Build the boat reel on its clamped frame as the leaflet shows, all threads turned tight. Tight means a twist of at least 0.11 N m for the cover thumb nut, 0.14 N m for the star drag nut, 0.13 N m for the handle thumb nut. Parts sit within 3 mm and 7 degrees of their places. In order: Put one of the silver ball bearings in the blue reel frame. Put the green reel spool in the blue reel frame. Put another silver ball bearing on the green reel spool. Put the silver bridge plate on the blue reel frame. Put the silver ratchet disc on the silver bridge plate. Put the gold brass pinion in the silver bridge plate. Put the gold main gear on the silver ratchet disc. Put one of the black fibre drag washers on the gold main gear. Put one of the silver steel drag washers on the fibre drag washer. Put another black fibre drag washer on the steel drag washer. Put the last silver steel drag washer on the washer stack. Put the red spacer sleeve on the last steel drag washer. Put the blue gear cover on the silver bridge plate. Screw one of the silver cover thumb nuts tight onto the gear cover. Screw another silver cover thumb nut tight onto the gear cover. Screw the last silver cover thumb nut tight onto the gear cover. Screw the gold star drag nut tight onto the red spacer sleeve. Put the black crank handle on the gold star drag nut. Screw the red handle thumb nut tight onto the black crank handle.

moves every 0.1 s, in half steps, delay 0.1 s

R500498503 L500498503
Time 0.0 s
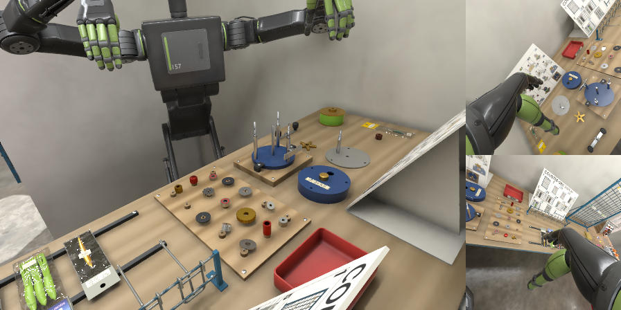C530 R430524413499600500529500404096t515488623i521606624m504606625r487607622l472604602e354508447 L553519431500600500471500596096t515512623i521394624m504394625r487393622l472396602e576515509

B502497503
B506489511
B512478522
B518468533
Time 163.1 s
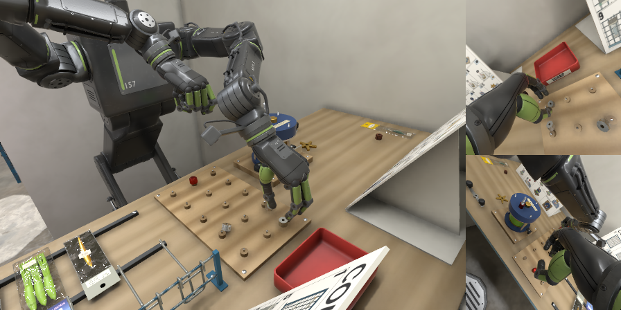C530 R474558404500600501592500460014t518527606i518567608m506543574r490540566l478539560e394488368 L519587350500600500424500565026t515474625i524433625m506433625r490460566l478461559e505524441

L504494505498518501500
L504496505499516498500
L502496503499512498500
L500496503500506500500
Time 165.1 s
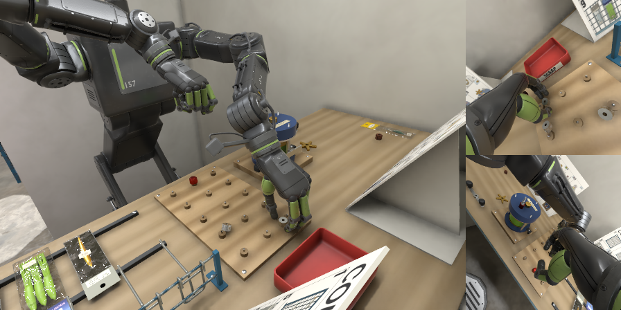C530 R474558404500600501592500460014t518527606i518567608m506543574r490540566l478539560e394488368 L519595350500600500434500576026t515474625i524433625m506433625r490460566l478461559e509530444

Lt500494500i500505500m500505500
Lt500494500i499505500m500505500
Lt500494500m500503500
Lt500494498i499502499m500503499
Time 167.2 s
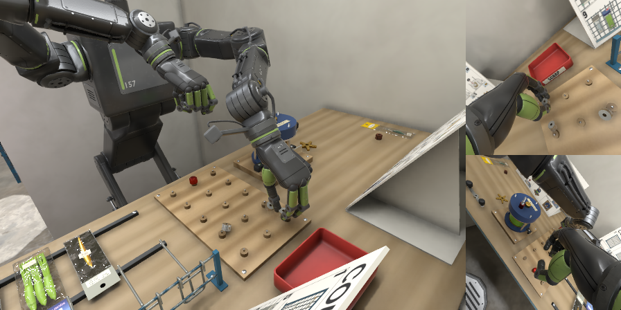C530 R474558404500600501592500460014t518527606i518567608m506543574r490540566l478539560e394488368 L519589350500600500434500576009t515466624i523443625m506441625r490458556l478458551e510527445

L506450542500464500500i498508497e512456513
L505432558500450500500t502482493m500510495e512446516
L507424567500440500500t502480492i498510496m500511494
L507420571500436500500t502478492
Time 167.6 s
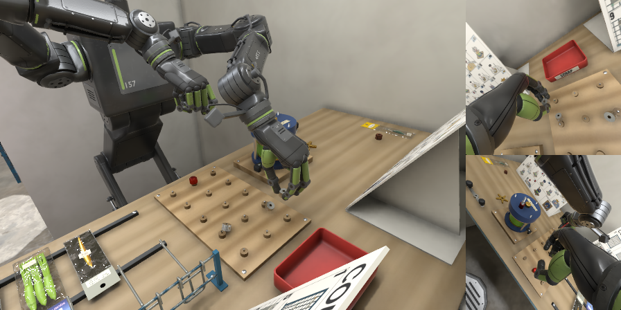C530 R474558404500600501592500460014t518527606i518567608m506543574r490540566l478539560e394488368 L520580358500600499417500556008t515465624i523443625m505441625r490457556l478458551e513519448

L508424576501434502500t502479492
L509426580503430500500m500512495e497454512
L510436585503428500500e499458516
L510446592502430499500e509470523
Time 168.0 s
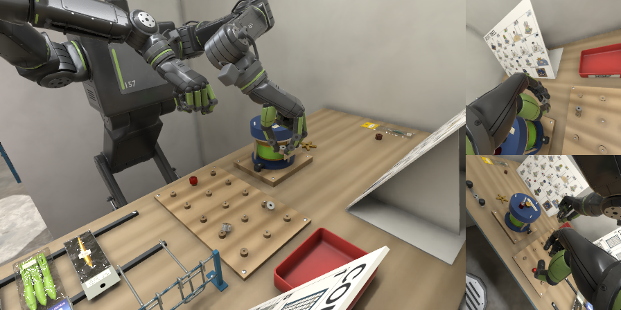C530 R474559404500600501592500460014t518527606i518567608m506543574r490540566l478539560e394488368 L522564374500600499401500510008t515465624i524443625m506441625r490457556l478458551e514508452

L510462599501434502500e517476527
L512478605501436502500e517466537
L512490605503434500500e508454539
L510498602503428500500e500452534
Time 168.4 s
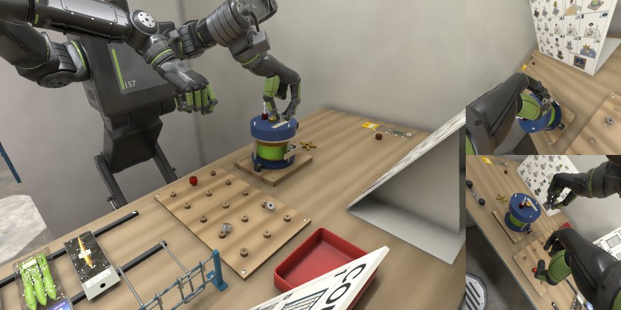C530 R474559404500600501592500460014t518527606i518567608m506543574r490540566l478539560e394488368 L524556395500600499408500461008t515465624i524443625m506441625r490457556l478458551e517500459

L509506597501432502500e503458535
L511518593501444502500e508466541
L510524582501456502500e509476536
L505524561501464502500
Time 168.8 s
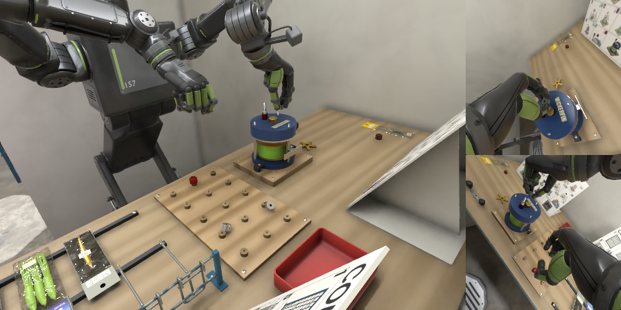C530 R474558404500600501592500460014t518527606i518567608m506543574r490540566l478539560e394488368 L527558416501600499436500423008t515465624i524443625m506441625r490457556l478458551e519491468

L501514536501476502500
L499508516i497510496m499513493
L498500504
hold
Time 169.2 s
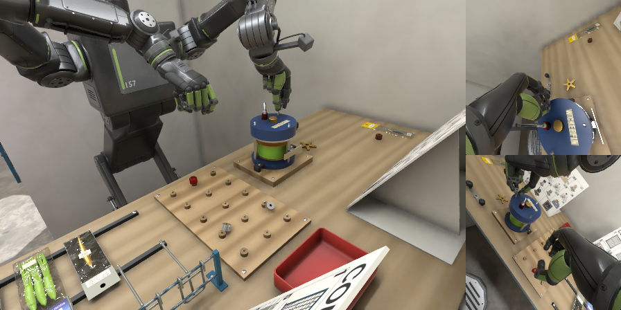C530 R474558404500600501592500460014t518527606i518567608m506543574r490540566l478539560e394488368 L528562425500600499452499412008t515465624i524443625m506441625r490457556l478458551e521490473

hold
hold
L494498499
L490498497
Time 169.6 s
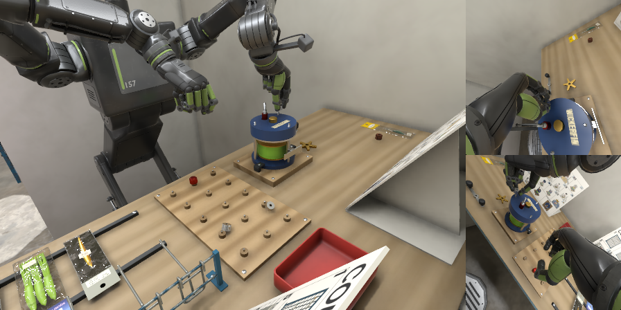C530 R474558404500600501592500460014t518527606i518567608m506543574r490540566l478539560e394488368 L528562425500600500452500413008t515465624i524443625m506441625r490457556l478458551e521490473

L492500499
L496502501
L498512501
L500518503
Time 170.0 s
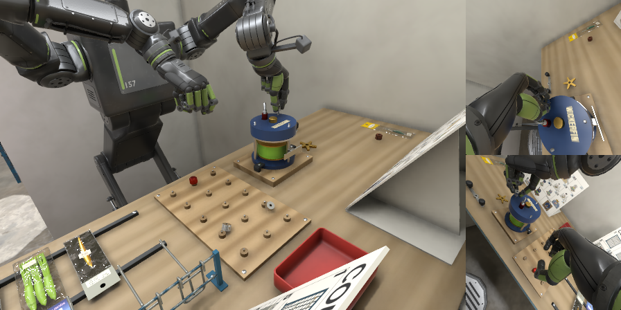C530 R474558404500600501592500460014t518527606i518567608m506543574r490540566l478539560e394488368 L526563424500600500451500413008t515465624i524443625m506441625r490457556l478458551e521490472

L500512503
hold
L501510502
hold
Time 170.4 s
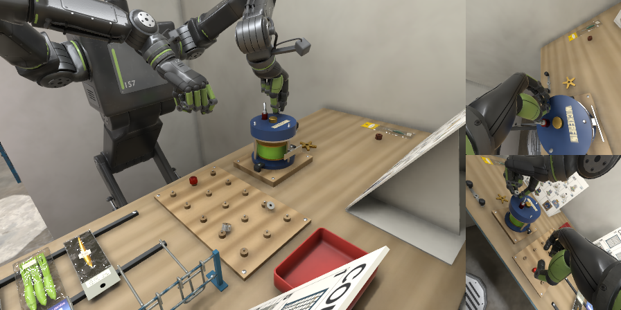C530 R474558404500600501592500460014t518527606i518567608m506543574r490540566l478539560e394488368 L526564424500600499452500413007t515465624i523444624m506442624r490457556l478458551e521491472

hold
L500504503
L500502500
L500502500
L500502500
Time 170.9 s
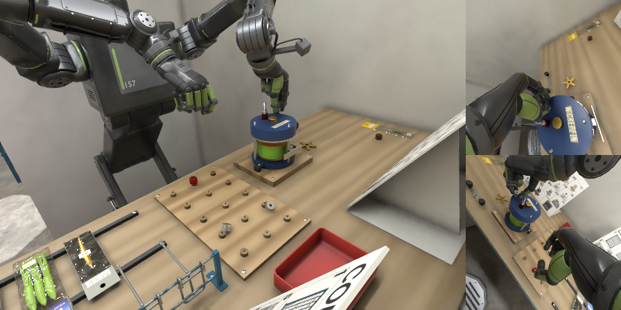C530 R474558404500600501592500460014t518527606i518567608m506543574r490540566l478539560e394488368 L527564424500600500452500413007t515465624i523444624m506442624r490457556l478458551e521491471

L501502502
hold
L502502503
L502502506
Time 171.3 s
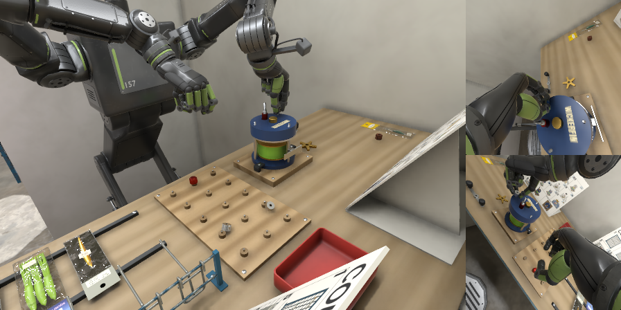C530 R474558404500600501592500460014t518527606i518567608m506543574r490540566l478539560e394488368 L527564424500600500451500413007t515465624i523444624m506442624r490457556l478458551e521491471

L499502506
L496502505
L494502502
L493502500
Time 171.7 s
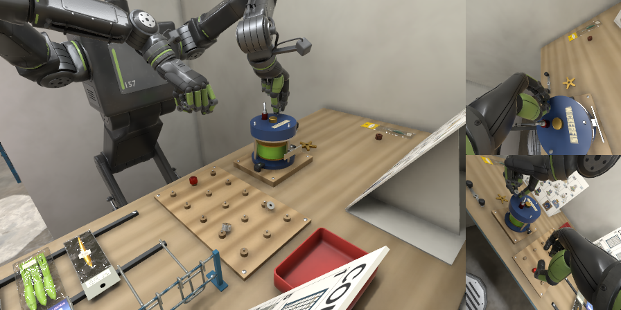C530 R474558404500600501592500460014t518527606i518567608m506543574r490540566l478539560e394488368 L527564424500600500451500413008t515465624i523444624m506442624r490457556l478458551e521491472

L496502498
L498502497
L500502497
L503502498
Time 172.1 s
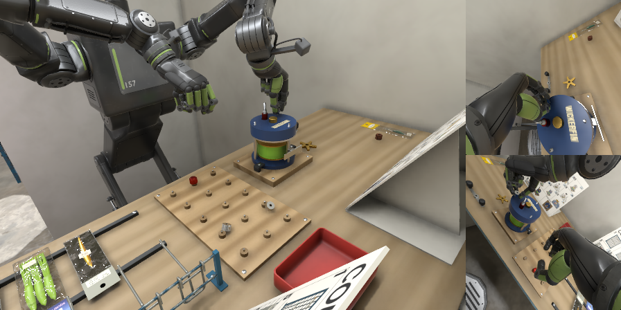C530 R474558404500600500592500460014t518527606i518567608m506543574r490540566l478539560e394488368 L526564424500600500452500413008t515465624i523444624m506442624r490457556l478458551e521491471

L504502502
L504502505
L501502504
L498504504
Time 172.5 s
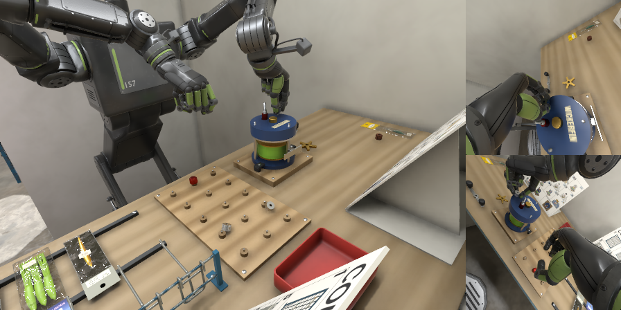C530 R474558404500600501592500460014t518527606i518567608m506543574r490540566l478539560e394488368 L527564424500600500451500413008t515466624i523444624m506442624r490457556l478458551e521491471

L498508504
L498510504m500511495
hold
hold
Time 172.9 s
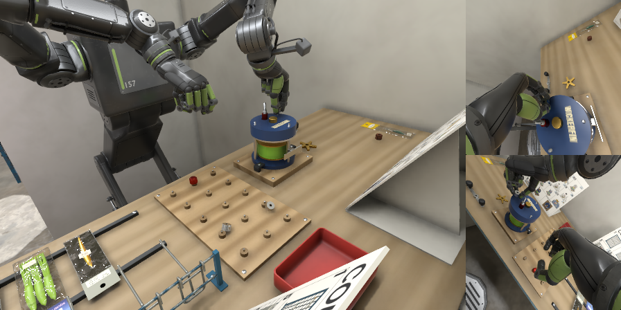C530 R474558404500600501592500460014t518527606i518567608m506543574r490540566l478539560e394488368 L527564424500600499452500413007t515466624i523444624m506442624r490457556l478458551e521491471

L500496503
L500486503
L500486503
hold
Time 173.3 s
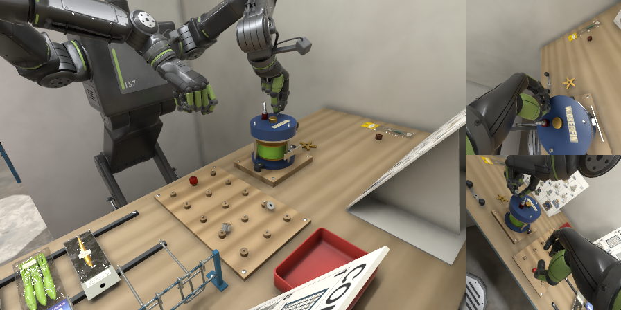C530 R474559404500600501592500460014t518527606i518567608m506543574r490540566l478539560e394488368 L527563424500600500451500413008t515465624i523444624m506442624r490457556l478458551e521491472

hold
hold
hold
hold
L501498502
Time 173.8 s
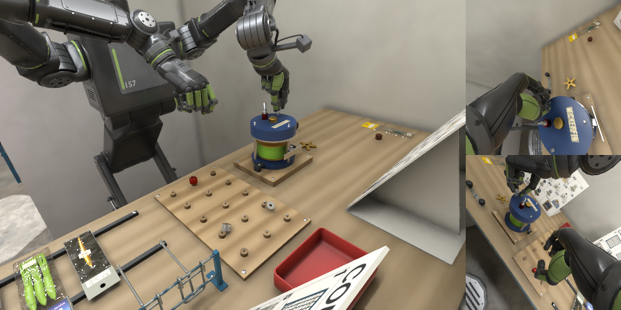C530 R474558404500600501592500460014t518527606i518567608m506543574r490540566l478539560e394488368 L527562424500600500451500413008t515465624i523444624m506442624r490457556l478458551e521491472

L501500502
L498502501
L498510501
L498514501
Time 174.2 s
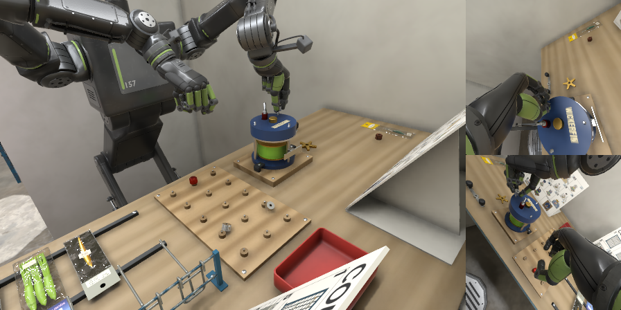C530 R474558404500600501592500460014t518527606i518567608m506543574r490540566l478539560e394488368 L527563424500600500451500413008t515465624i523444624m506442624r490457556l478458551e521491472

L498510501
hold
hold
hold
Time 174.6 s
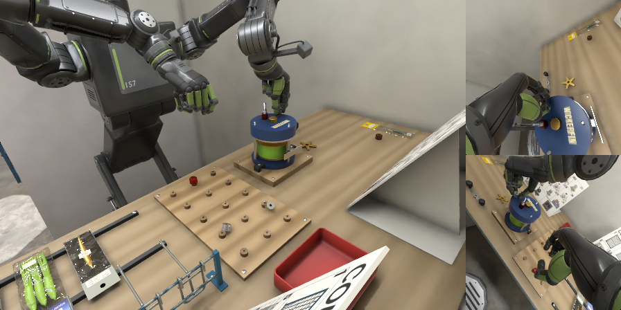C530 R474558404500600501592500460014t518527606i518567608m506543574r490540566l478539560e394488368 L527565424500600500452500413008t515465624i524444625m506441625r490457556l478458551e521492472

L496496501500506500500t501481493i498509496m499510494e495494496
L496496501500512500500t501483494i498508497m499510495
L496496501502522499500t501485495m500509496
L494496502500536500500t500486495i499507497
L496496501500564500500t500487496
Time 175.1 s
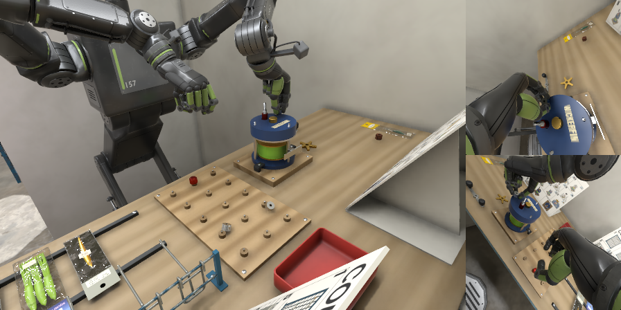C530 R474558404500600501592500460014t518527606i518567608m506543574r490540566l478539560e394488368 L527565424500600500444500417008t515465624i523443625m506441625r490457556l478458551e521491472

L497496502500592500500e511482546
L498496501500604500500
L498496501500604500500
L497496500500604500500t500487496i498506498
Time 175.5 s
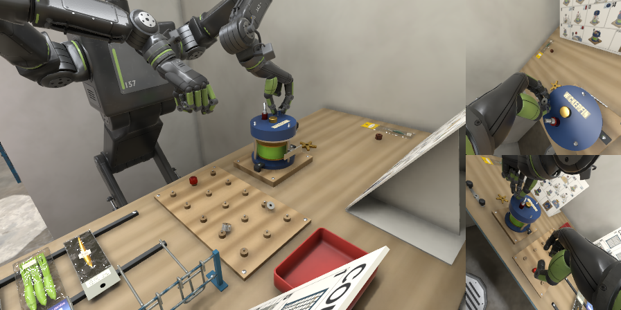C530 R474558404500600501592500460014t518527606i518567608m506543574r490540566l478539560e394488368 L527565424500600500407500464009t515466624i524443624m507441625r490457556l478458551e524488482

L498496501500604500500e539532598
L498496501500604500500
L498496501500604500500m499508496
L500498503500600500500
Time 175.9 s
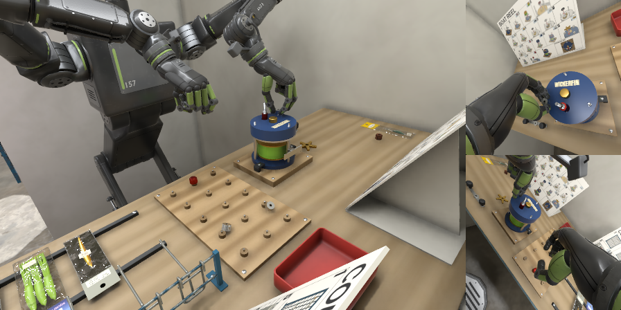C530 R474558404500600501592500460014t518527606i518567608m506543574r490540566l478539560e394488368 L527565424500600500409499541009t515466624i524443624m507442625r490457556l478458551e531493502

L500498503500594500500e509538580
L500498503500586500500
L500498503500580500500
L501498502501576502500
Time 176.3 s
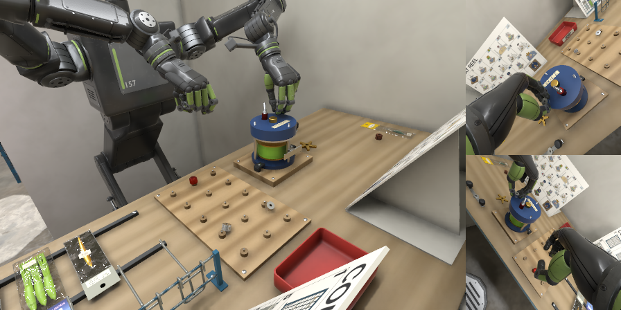C530 R474558404500600501592500460014t518527606i518567608m506543574r490540566l478539560e394488368 L527565424500600500458500591009t515466624i524443625m506442624r490457556l478458551e534502519

L501500502501574502500e511548509
L501500502501574502500e517566500
L501500502501564502500e515558489
L498500501500536503500
